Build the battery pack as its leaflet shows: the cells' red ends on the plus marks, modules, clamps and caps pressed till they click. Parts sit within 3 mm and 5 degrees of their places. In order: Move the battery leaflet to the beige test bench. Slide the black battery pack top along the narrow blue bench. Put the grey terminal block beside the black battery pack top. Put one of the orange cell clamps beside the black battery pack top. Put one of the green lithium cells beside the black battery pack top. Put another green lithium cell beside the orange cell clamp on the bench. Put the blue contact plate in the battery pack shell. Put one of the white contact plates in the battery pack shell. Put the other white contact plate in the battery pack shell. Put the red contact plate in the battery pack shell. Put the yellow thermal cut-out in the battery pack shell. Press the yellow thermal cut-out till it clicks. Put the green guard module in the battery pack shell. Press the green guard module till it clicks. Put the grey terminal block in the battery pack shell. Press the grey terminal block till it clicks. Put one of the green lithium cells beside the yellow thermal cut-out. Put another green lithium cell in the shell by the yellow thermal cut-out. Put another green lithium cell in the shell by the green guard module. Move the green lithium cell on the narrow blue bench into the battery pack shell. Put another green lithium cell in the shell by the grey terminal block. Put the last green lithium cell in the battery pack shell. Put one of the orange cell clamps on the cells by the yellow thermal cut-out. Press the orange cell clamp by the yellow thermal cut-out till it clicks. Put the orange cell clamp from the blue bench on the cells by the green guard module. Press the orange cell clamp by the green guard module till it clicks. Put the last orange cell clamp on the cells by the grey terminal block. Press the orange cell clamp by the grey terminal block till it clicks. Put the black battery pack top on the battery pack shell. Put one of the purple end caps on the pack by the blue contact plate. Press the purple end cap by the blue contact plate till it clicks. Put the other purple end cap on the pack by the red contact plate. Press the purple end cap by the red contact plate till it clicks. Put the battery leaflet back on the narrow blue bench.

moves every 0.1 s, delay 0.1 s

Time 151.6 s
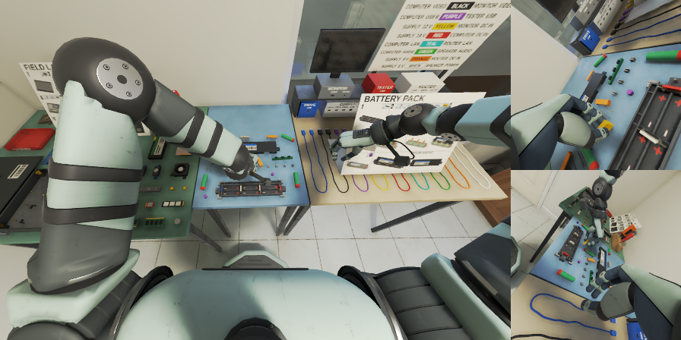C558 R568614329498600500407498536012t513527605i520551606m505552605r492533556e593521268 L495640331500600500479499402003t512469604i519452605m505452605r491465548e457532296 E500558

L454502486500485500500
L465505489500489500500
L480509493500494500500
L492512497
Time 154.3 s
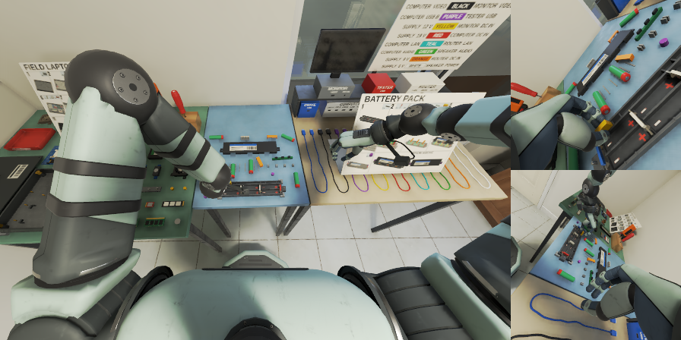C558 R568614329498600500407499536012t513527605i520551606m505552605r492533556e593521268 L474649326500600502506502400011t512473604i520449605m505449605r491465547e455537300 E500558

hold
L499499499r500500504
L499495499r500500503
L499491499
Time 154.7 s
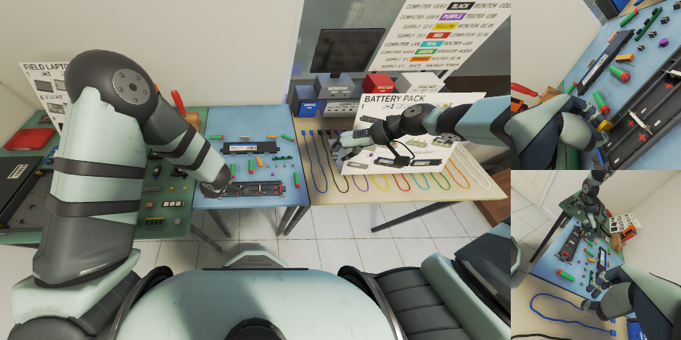C558 R568614329498600500407499536012t513527605i520551606m505552605r492533556e593521268 L474648326500600502506502400013t513474604i520448605m505448605r491466553e455537299 E500558

L499490498499502500500
L499491498498504500500
L499495499498503500500
hold
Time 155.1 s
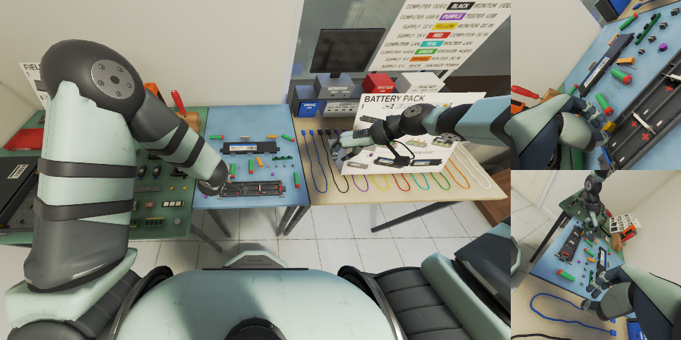C558 R568614329498600500407498536012t513527605i520551606m505552605r492533556e593521268 L474645325500600501504501400013t513474604i520448605m505448605r491466555e452533298 E500558

hold
L500499499
Li500501500m500501500
Lt500496500i500504500m500504500
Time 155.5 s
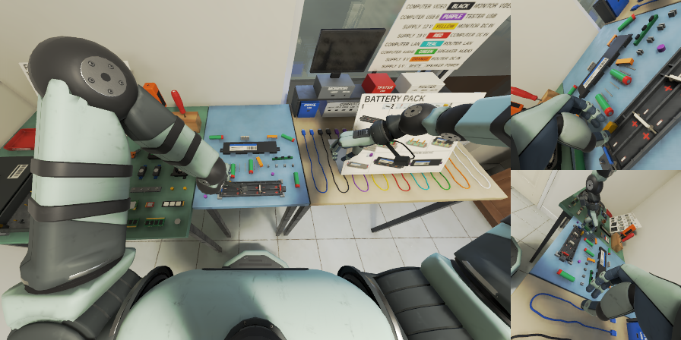C558 R568614329498600500407499536012t513527605i520551606m505552605r492533556e593521268 L474645325500600500503500400013t513474604i520448605m505448605r491466555e451533297 E500558

hold
Li500504500m500505500
Lt500497500i500504500m500505500
Lt500497500i500504500m500505500
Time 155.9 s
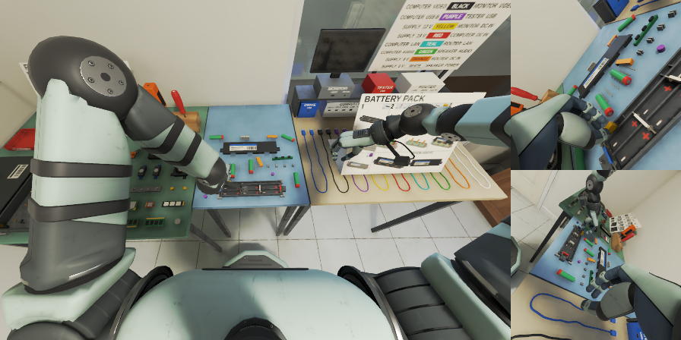C558 R568614329498600500407499536012t513527605i520551606m505552605r492533556e593521268 L474645325500600500503500400006t513470604i520451605m505452605r491466555e451532297 E500558

Lt500497500i500505500m500505500
Lt500496500i500505500
hold
Lt500496500i500502500
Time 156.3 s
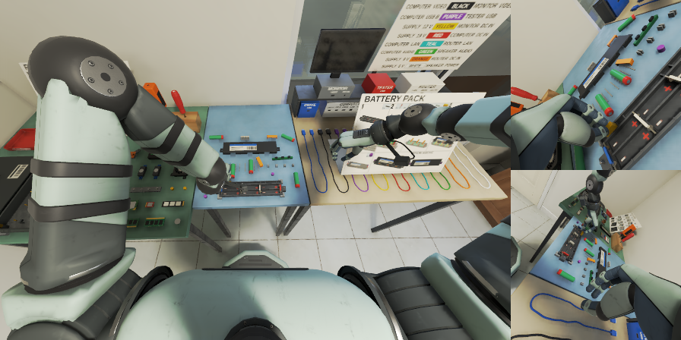C558 R568614329498600500407499536012t513527605i520551606m505552605r492533556e593521268 L474645325500600500503500400000t513467604i520456606m505458605r491466555e451532297 E500558

Lt500497499i499503499m500502499
Lt500494498i499504498m500503498r500500498
L499500499
L499503499i499503499m500503499r500500497
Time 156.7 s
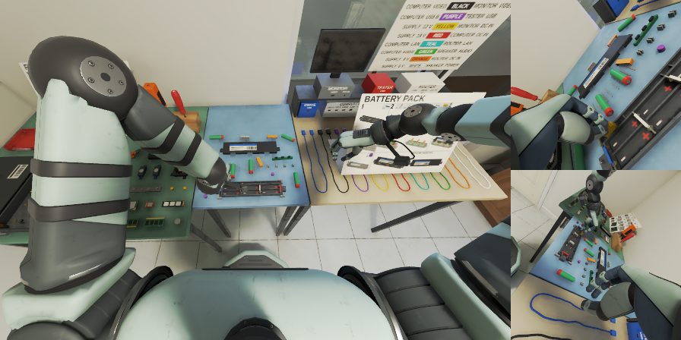C558 R568614329498600500407499536012t513527605i520551606m505552605r492533556e593521268 L474645325500600500503500400000t513465604i520459605m505458605r491466554e451532297 E500558

L499506499
L499508499r500500498
L499509498r500500498
Lr500499498
